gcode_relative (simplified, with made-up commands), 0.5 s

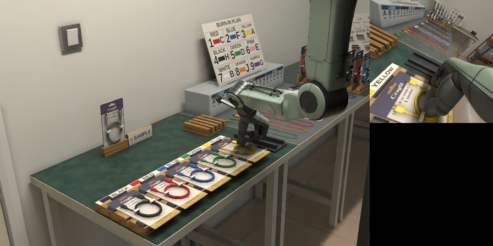R 385 -281 23, 16 1 -99, -28 -96 -6, 10, tips 22 35 129, 24 77 130, 8 53 89, -13 48 79. Base. Camera -150 1061 679, 48 -80 -37, -87 -50 -4

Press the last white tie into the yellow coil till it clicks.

G91 G1 X0.1 Y-0.3 Z19.4 A0.0 B0.0 C0.0 S10.7
